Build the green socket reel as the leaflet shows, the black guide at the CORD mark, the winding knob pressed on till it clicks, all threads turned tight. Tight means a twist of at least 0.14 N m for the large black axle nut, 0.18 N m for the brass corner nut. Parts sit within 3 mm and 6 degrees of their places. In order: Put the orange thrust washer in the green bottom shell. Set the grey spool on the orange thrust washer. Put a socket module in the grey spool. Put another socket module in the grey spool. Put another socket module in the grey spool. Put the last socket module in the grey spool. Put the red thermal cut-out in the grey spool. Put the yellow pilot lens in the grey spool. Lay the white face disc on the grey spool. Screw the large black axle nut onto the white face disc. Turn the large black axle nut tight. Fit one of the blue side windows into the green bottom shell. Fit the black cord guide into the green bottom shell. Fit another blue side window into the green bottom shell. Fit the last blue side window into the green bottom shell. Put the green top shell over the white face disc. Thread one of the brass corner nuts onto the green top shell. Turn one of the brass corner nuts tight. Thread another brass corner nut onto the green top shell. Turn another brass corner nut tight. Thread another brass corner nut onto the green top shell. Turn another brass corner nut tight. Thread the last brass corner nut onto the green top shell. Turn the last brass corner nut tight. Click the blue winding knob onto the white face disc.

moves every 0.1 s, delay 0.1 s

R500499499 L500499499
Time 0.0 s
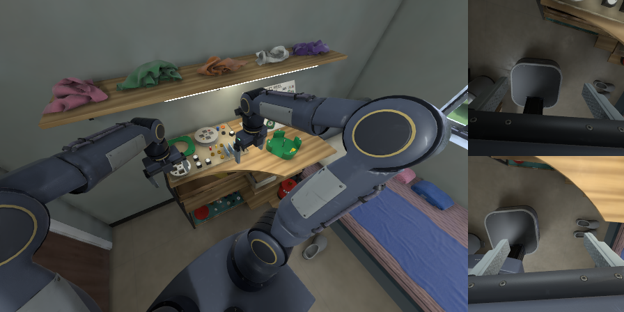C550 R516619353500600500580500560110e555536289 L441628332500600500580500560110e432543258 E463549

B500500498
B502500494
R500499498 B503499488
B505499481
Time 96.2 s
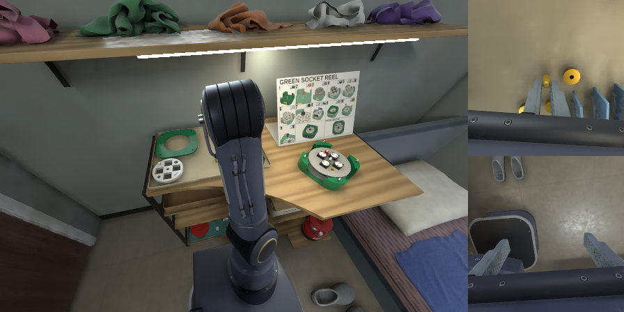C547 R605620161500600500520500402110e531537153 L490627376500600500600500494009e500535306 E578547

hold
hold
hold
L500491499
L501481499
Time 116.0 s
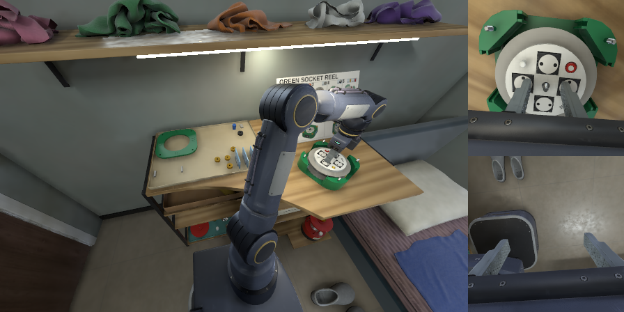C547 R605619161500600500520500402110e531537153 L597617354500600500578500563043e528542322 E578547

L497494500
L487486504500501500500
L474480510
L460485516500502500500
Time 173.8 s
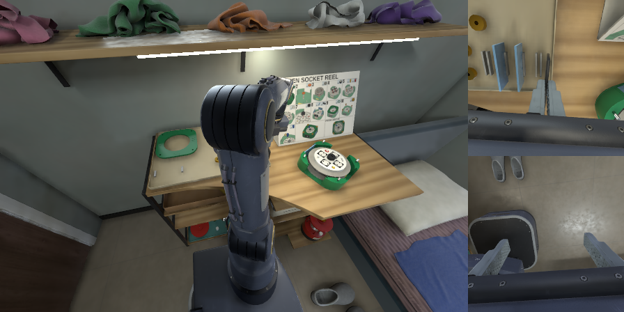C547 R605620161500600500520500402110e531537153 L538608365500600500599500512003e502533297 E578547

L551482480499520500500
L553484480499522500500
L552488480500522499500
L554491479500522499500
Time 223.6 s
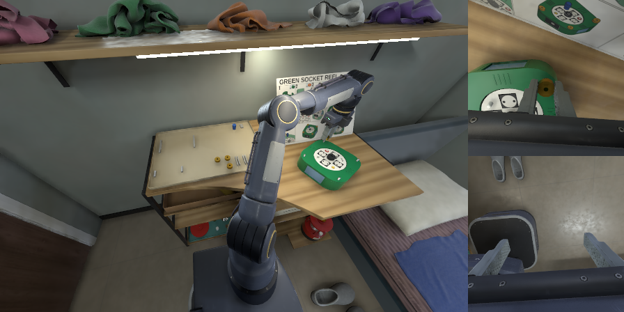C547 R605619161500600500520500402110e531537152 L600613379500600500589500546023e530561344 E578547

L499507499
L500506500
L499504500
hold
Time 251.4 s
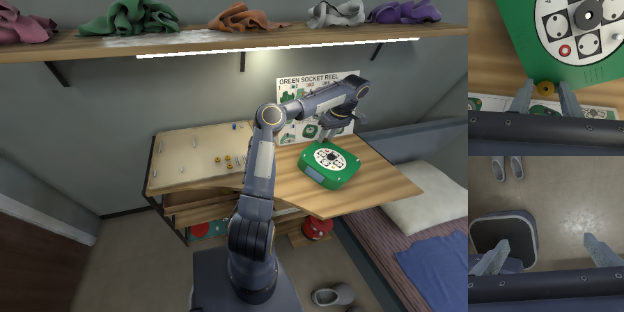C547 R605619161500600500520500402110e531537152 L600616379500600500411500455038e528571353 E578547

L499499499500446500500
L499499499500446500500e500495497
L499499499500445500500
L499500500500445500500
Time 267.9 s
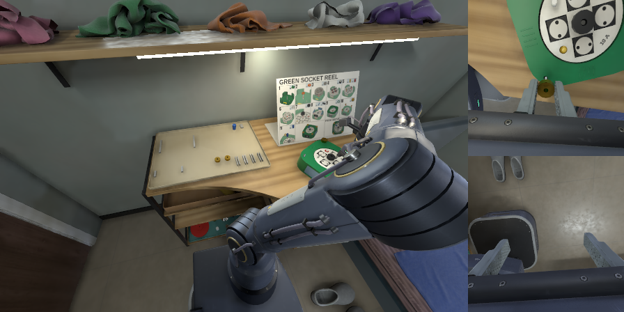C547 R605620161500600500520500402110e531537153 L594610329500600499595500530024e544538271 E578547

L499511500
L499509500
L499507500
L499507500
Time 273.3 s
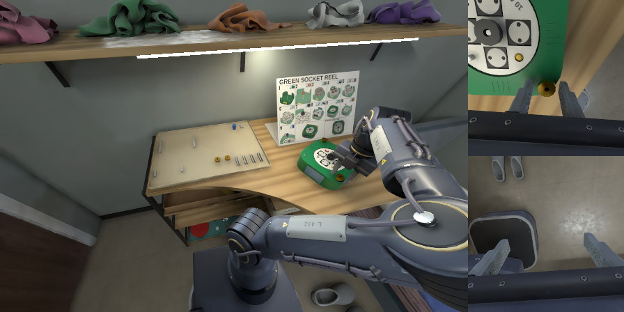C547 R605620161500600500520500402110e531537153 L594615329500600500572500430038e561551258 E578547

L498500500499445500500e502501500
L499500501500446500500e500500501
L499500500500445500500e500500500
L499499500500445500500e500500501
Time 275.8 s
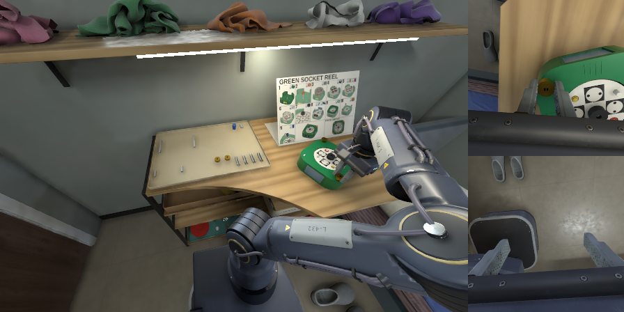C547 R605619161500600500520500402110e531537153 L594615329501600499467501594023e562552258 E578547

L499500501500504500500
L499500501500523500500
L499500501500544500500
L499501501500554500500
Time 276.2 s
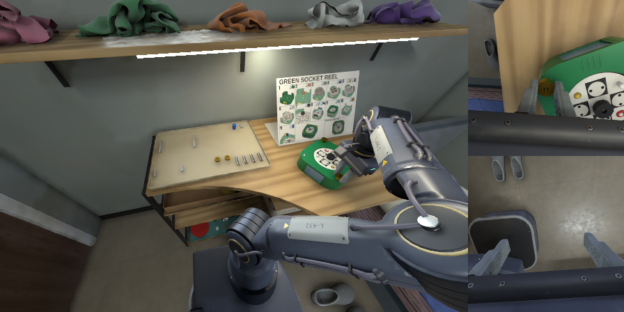C547 R605619161500600500520500402110e531537153 L594615329500600499498501600023e558548261 E578547

L499501501500556500500
L499502501500558500500
L499502501500557499500
L499502501500557499500
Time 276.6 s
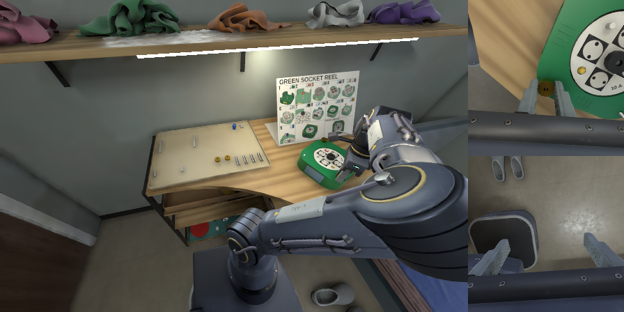C547 R605619161500600500520500402110e531537153 L594615329500600500571500570023e548540269 E578547

L499502501500558499500
L499502501500558500500
L499502501500556500500
L499502501500556500500
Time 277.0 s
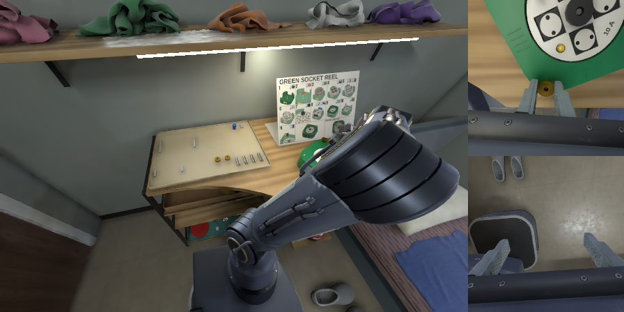C547 R605619161500600500520500402110e531537153 L594615329500600500600500496023e538535279 E578547

L499502501500558500500e479493530
L499502501500557500500e485496524
L499502501500556500500e494499511
L499502501500556500500e500500501
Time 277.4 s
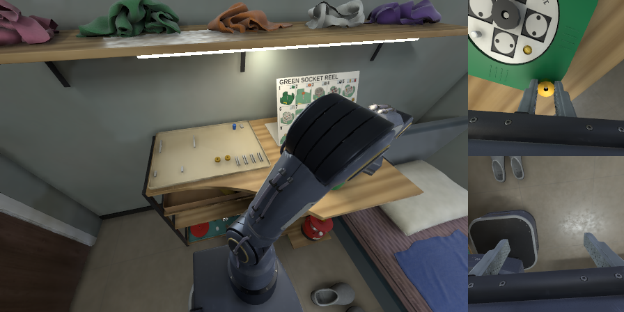C547 R605620161500600500520500402110e531537153 L594615329500600500564500423023e532533288 E578547

L499502501500557500500e500500501
L499502501500557500500e500500501
L499502501500557500500e501500500
L499502501500557500500e502500498
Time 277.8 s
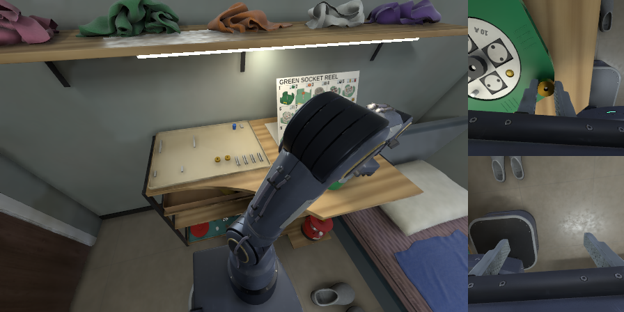C547 R605620161500600500520500402110e531537153 L594615329500600500488500401023e531533288 E578547

L499502501500558500500e501500500
L499502501500558500500e501500501
L499502501500556500500e501500500
L499502501500556500500e502501498
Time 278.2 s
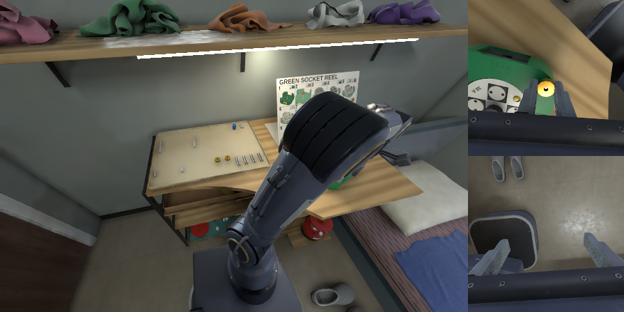C547 R605620161500600500520500402110e531537153 L594615329500600500419500442023e531533288 E578547

L499502501500557500500e502501498
L499502501500557500500e501500500
L499502501500558500500e497500506
L499502501500556500500
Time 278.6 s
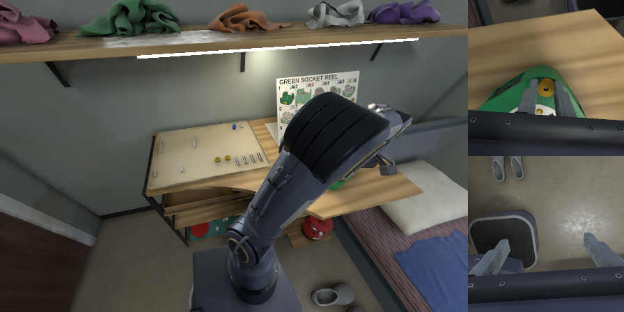C547 R605620161500600500520500402110e531537153 L594615329500600500402500520023e531533289 E578547

L499502501500553500500e494500511
L499502501500535500500
L499502501500513500500
hold
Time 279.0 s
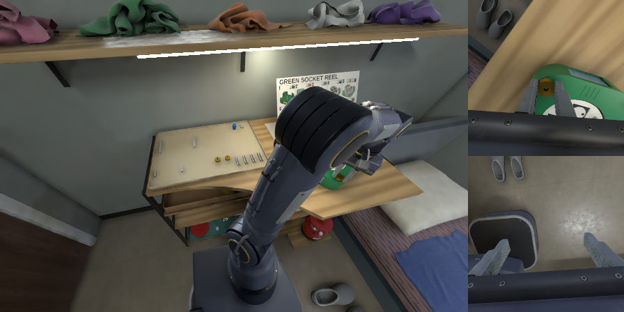C547 R605619161500600500520500402110e531537153 L594615329500600500425500566023e529533292 E578547

hold
L499502501500499500515
hold
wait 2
L499501500
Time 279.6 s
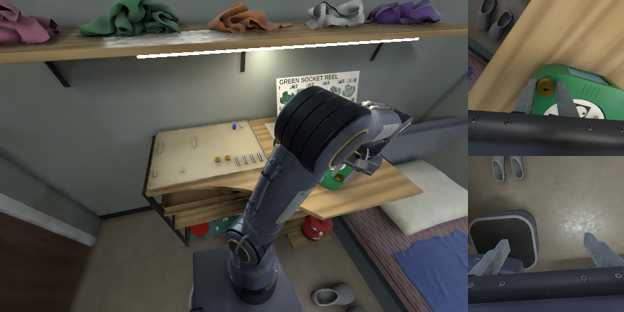C547 R605619161500600500520500402110e531537153 L594616329500600500425500566038e529533292 E578547

hold
L499499499500496500500
L499499500500478500500
L499499500500458500500
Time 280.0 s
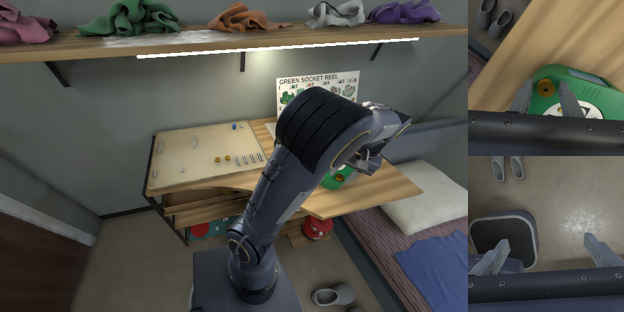C547 R605619161500600500520500402110e531537153 L594616329500600500417500556038e530533291 E578547

L499498500500447500500
L499498500500445500500
L499499500500445500500e520505472
L499499500500446500500
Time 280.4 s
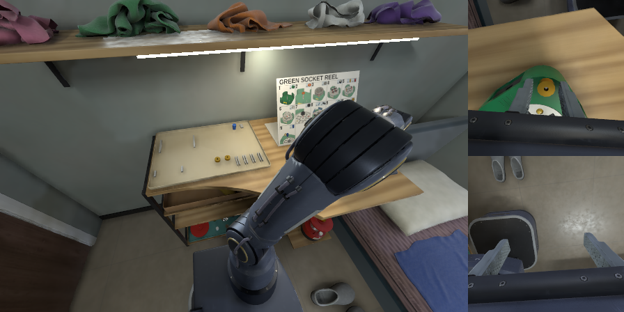C547 R605619161500600500520500402110e531537153 L594615329500600500401500483038e536534281 E578547

L499499500500444500500
L499500500500446500500e523512474
L499500500500446500500
L499500500500446500500
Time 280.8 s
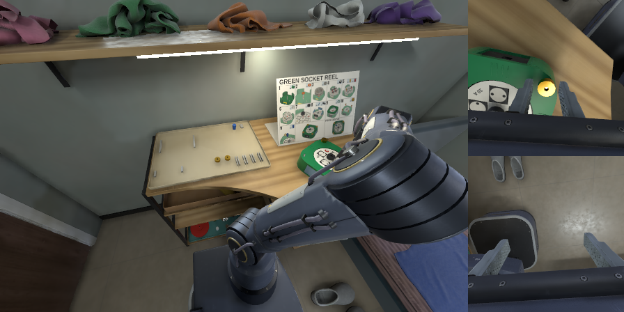C547 R605620161500600500520500402110e531537153 L594615329500600500444500417038e546539270 E578547

L499499500499446500500e526517479
L499500501499445500500
L499500501500446500500
L499500500500445500500e525522484
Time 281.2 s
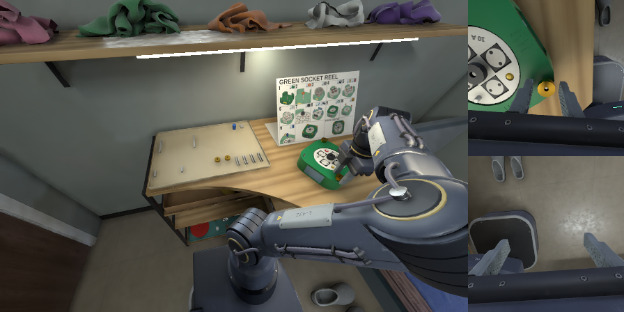C547 R605620161500600500520500402110e531537153 L594615329501600500519500402038e556546261 E578547

L499500500500446500500
L499500500499445500500e513512494
L499499500499445500500e503502500
L498499500499445500500e500498502
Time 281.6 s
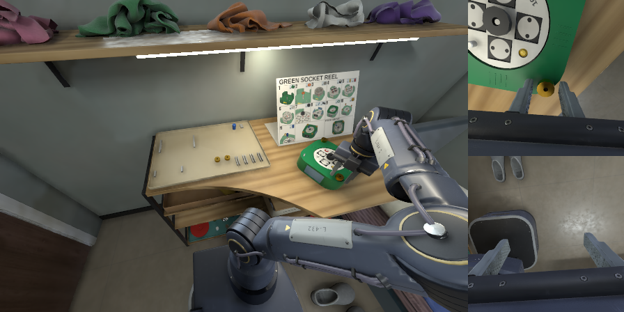C547 R605619161500600500520500402110e531537153 L594615329500600500583499444038e562552258 E578547

L499500501500445501500e500500501
L499500501500444500500e500500501
L499500500500444500500e500500500
L499499500500445500500e500499500
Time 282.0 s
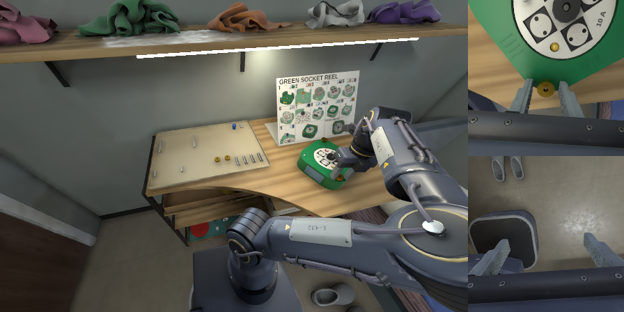C547 R605620161500600500520500402110e531537153 L594615329500600500598500520038e562552258 E578547

L499500500500445500500e500500500
L499500500500445500500e500500500
L499500500500445500500e500500500
L500499500500445500500e500500501
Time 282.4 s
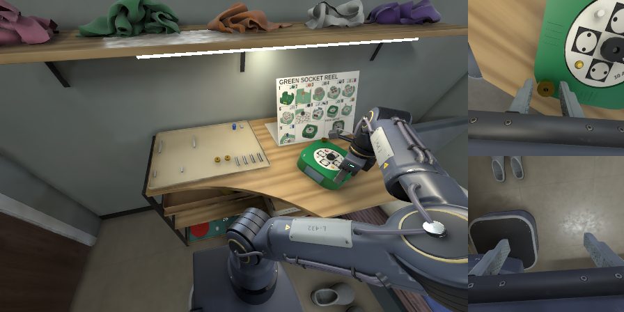C547 R605620161500600500520500402110e531537153 L594615329500600500556500583038e562552258 E578547

L499499501500444500500e500500501
L499499501500450500500e500500500
L499500500500468500500
L499500500500487500500
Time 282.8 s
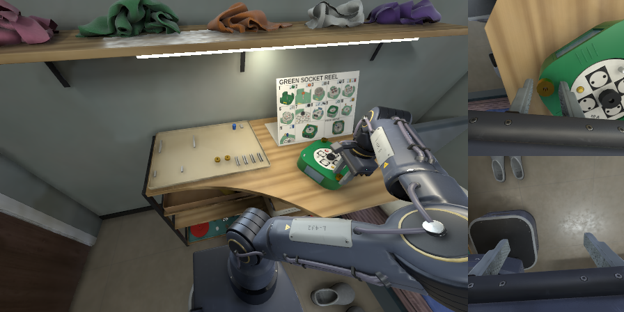C547 R605620161500600500520500402110e531537153 L594615329500600499492500600038e562552258 E578547

hold
L499499500500500500462
hold
hold
hold
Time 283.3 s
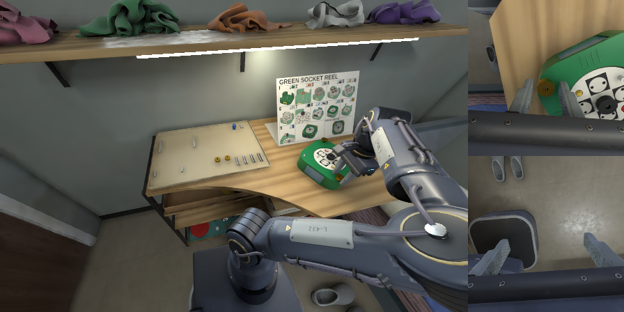C547 R605620161500600500520500402110e531537153 L594615329500600500489500599032e562552258 E578547

hold
hold
L499500501500504499500
L499500501500522499500
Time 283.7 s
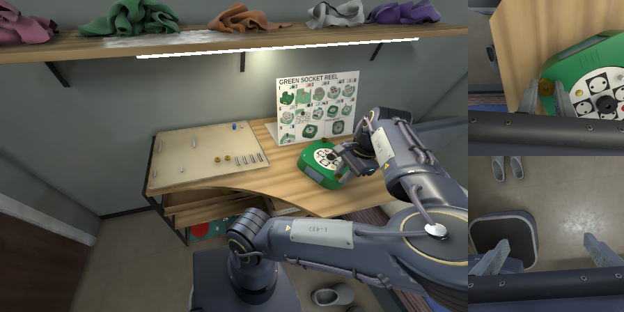C547 R605620161500600500520500402110e531537153 L594615329500600500490500599023e562552258 E578547

L499501501500542500500
L499501501500553500500
L499502501500555499500
L499502501500554499500
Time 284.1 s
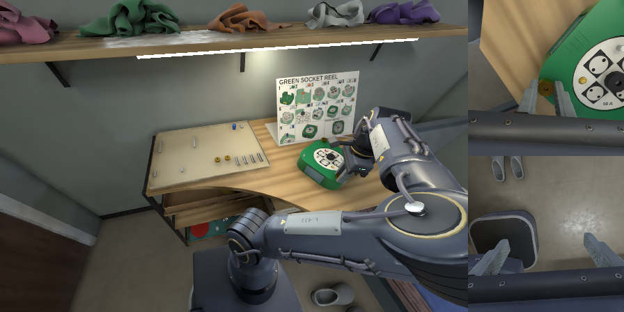C547 R605620161500600500520500402110e531537153 L594615329500600500547500588023e554544264 E578547

L499502501500555500500
L499502501500555500500
L499502501500555499500
L499502501500554499500
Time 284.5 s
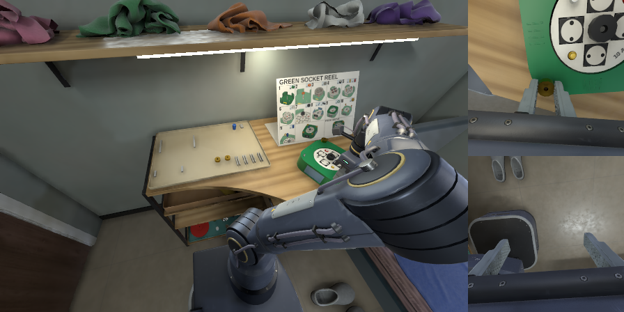C547 R605620161500600500520500402110e531537153 L594615329500600500596500529023e543538273 E578547

L499502501500555500500
L499502501500555500500
L499502501500555500500
L499502501500555500500
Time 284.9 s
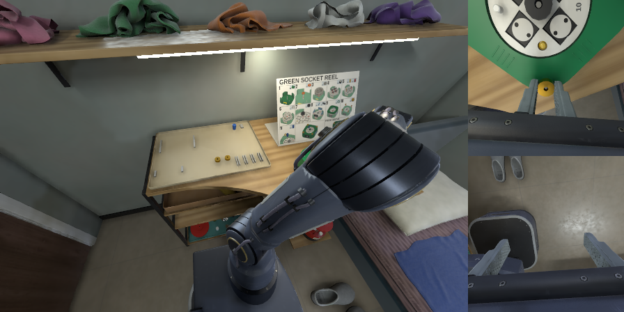C547 R605620161500600500520500402110e531537153 L594615329500600500588500452023e535534283 E578547

L499502501499555500500e489498518
L499502501499555500500e495499509
L499502501500554500500e500500501
L499502501500556499500e501500499
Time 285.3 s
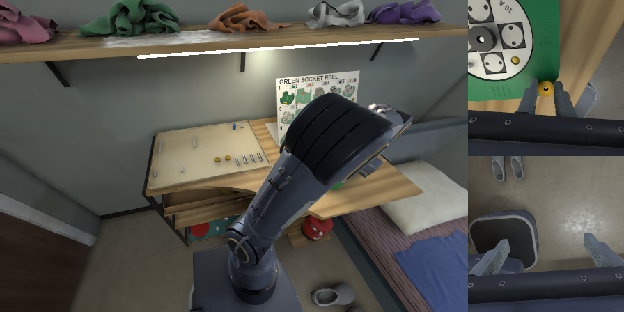C547 R605620161500600500520500402110e531537153 L594615329500600500528500404023e532533288 E578547

L499502501500555499500e501500500
L499502501500554500500e501500500
L499502501500554500500e500500502
L499502501500555500500e500500501
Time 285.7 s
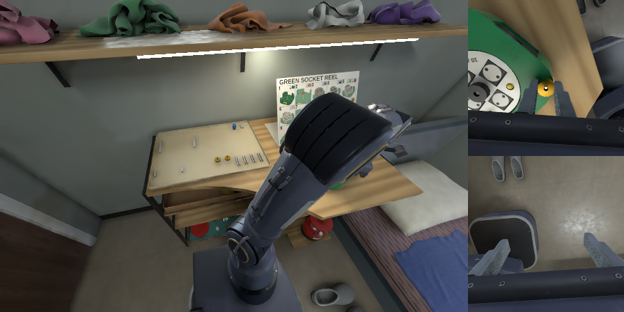C547 R605620161500600500520500402110e531537153 L594615329500600500460500408023e532533288 E578547

L499502501500554500500e502501499
L499502501500554500500e501501499
L499502501500555500500e500500500
L499502501500556499500e501500499
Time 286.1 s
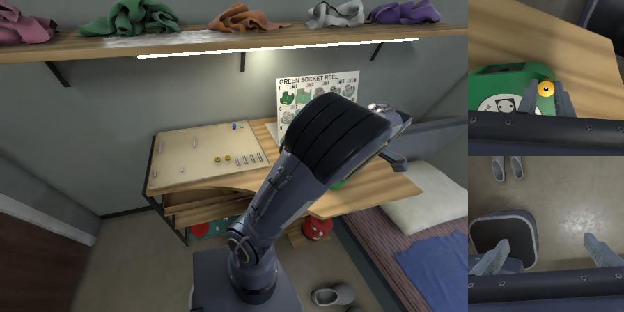C547 R605620161500600500520500402110e531537153 L594615329500600500404500472023e532533288 E578547

L499502501500556499500
L499502501500556500500
L499502501500550500500e494500511
L499502501500532499500
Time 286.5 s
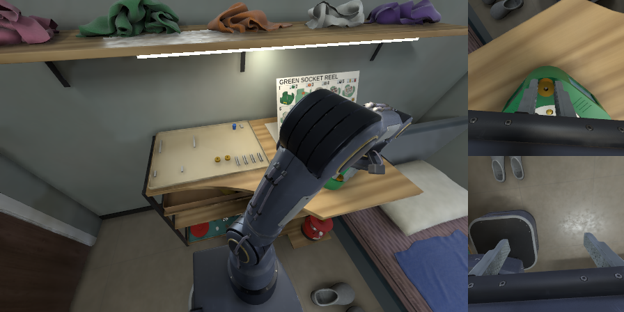C547 R605620161500600500520500402110e531537153 L594615329500600500413500549023e530533292 E578547

hold
L499502501500502500500
L499502501500500500500
hold
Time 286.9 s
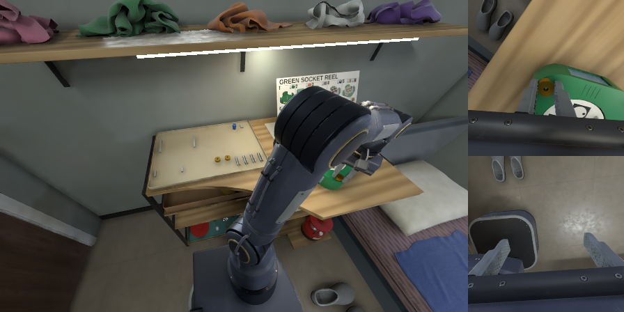C547 R605619161500600500520500402110e531537153 L594615329500600500424500566023e529533292 E578547

L499502501500499500515
hold
hold
hold
hold
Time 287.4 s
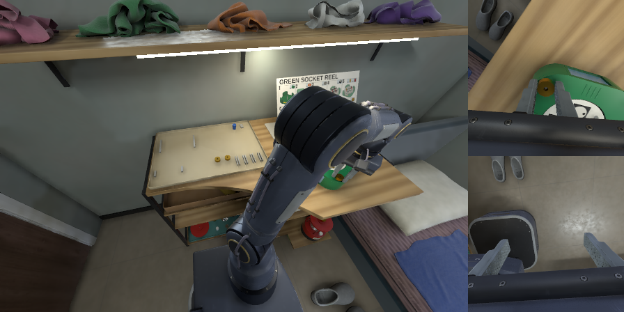C547 R605619161500600500520500402110e531537153 L594616329500600500424500565038e529533292 E578547

hold
L499499499500496500500
L499499500500478500500
L499499500500458500500
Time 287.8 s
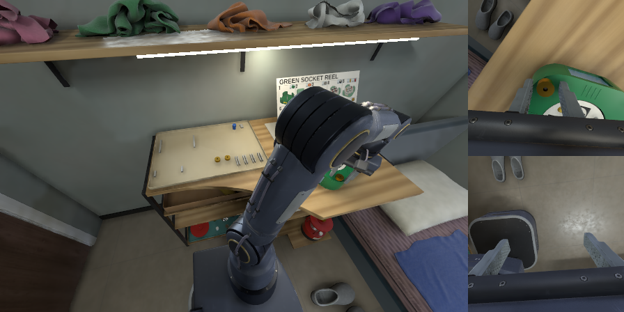C547 R605619161500600500520500402110e531537153 L594616329500600500421500561038e530533291 E578547

L499498500500448500500
L499498499500445500500e518503473
L499499500500445500500
L499499500500445500500
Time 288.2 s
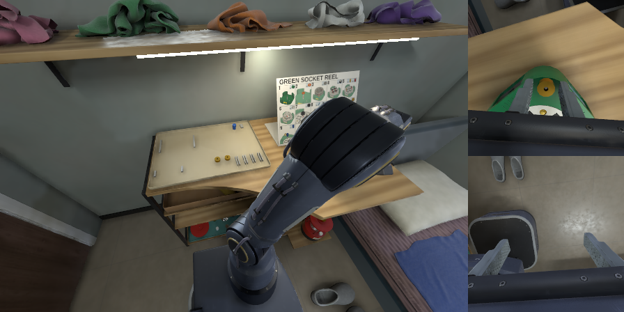C547 R605620161500600500520500402110e531537153 L594615329500600500400500492038e537535280 E578547

L499499500500446500500
L499499500500445500500e525512473
L499500501500445500500
L499500500500445500500
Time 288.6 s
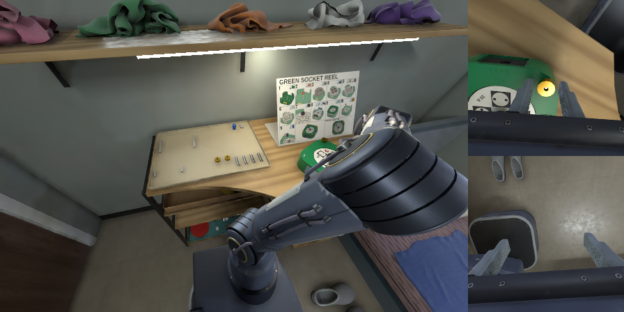C547 R605620161500600500520500402110e531537153 L594615329500600500436500423038e546539270 E578547

L499500500499445500500e526518479
L499500500499444500500
L499500501500445500500
L499499500500446500500e525522484
